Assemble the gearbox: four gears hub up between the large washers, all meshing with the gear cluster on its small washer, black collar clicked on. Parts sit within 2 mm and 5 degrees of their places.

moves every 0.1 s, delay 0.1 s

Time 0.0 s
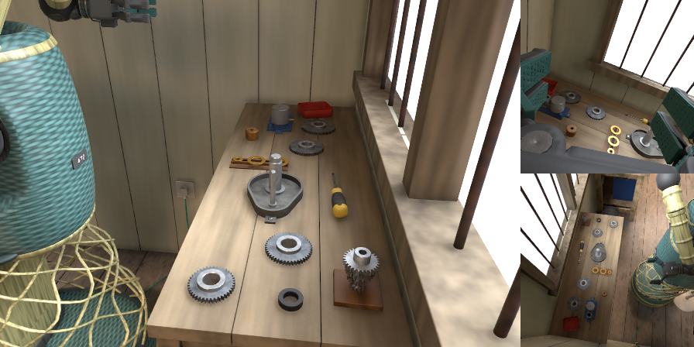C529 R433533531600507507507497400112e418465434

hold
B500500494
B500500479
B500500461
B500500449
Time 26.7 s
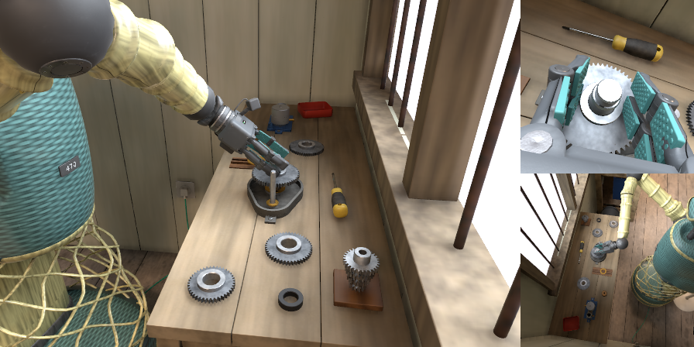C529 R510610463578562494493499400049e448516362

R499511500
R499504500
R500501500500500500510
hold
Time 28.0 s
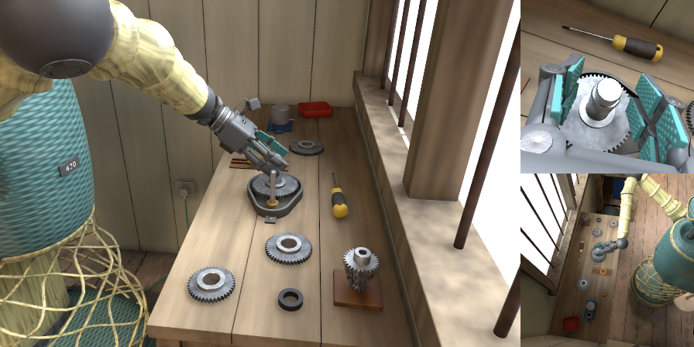C529 R510608463578562494493499400059e447515362

R506458515500495501500
R511470526500492501500
R515484535500490501500
R518500543500488501500
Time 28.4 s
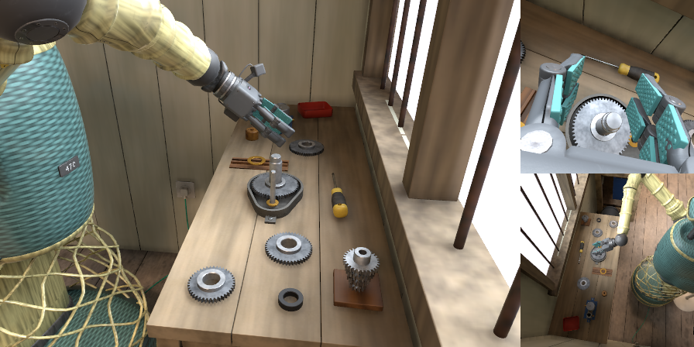C529 R514590471577564501502499400059e442506363

R519511546500487501500
R519517547500486501500
R519520546500486501500
R519521547500486501500
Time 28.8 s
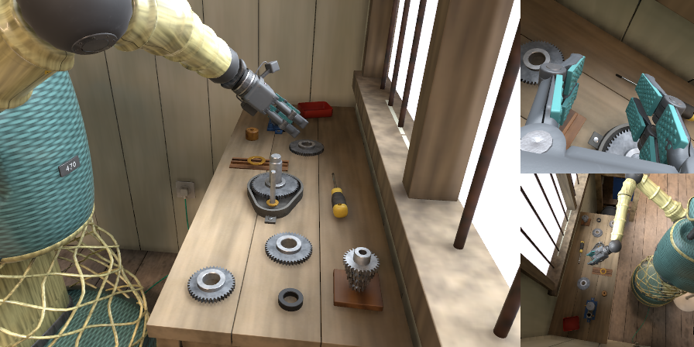C529 R522595491574566515521499402059e450511373

R518522547500486501500
R518522546500486501500
R517523544500487501500
R517523542500488501500
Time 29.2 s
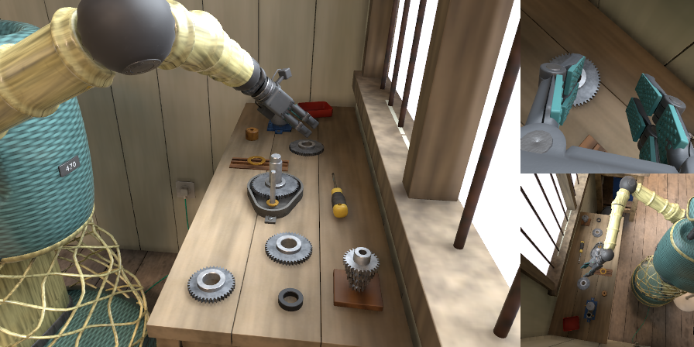C529 R531604511568568529540499408059e459520386

R515523538500489500500
R510520527501492500500
R506515515501495500500
R502508506500497500500
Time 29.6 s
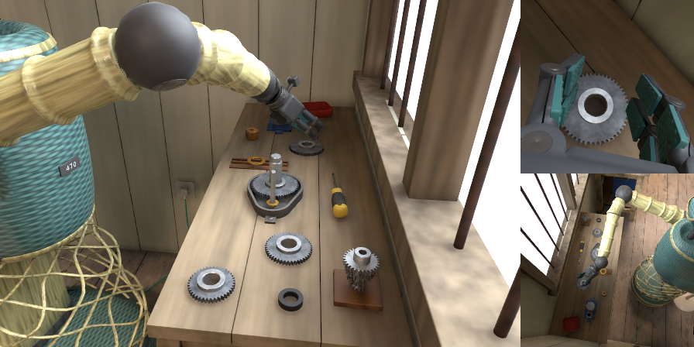C529 R537613525563568538552499415059e465529397

hold
hold
hold
R499507499
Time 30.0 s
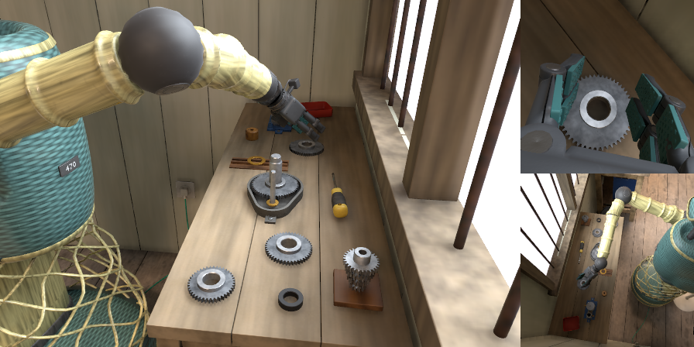C529 R537614526562568539554499416059e466531398

R499513499
R499514500
R500512500
R499508500
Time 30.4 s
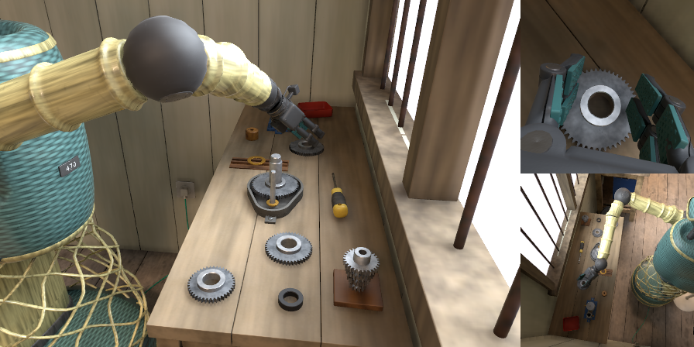C529 R537619526562568539554499416059e467534398

R500503500
hold
R500500500500500500480
hold
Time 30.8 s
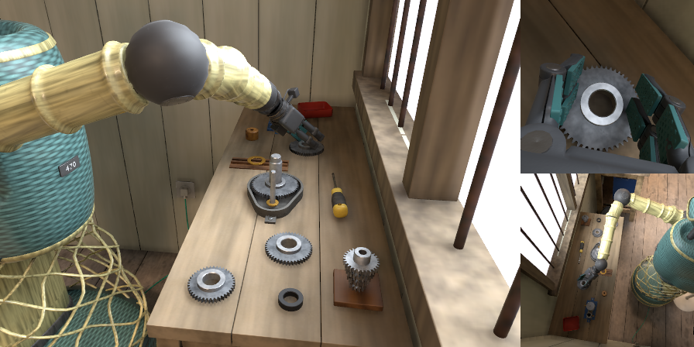C529 R537620526562568539554499416059e467535398

hold
hold
R500498500
R499491499
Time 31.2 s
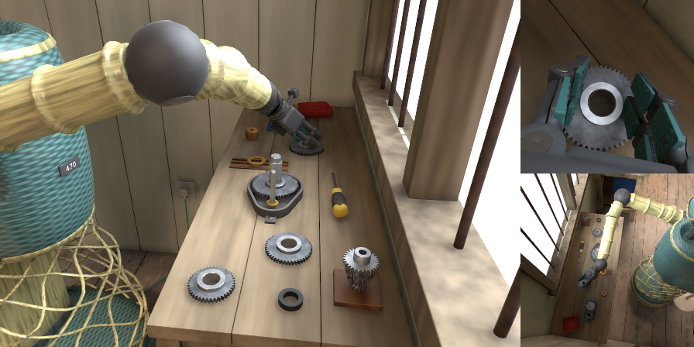C529 R537620526562568539554499416049e467535398

R498481497500501500500
R495469489500503500500
R492462480500505500500
R488462471500507500500
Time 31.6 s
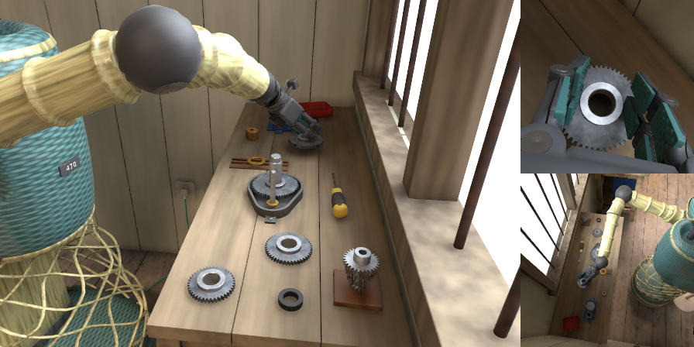C529 R536611523563568537551499414049e465530396

R485467464500508500500e481471474
R483473459500510500500e480473471
R483477456500511500500e480477470
R482480455500511500500e480479470
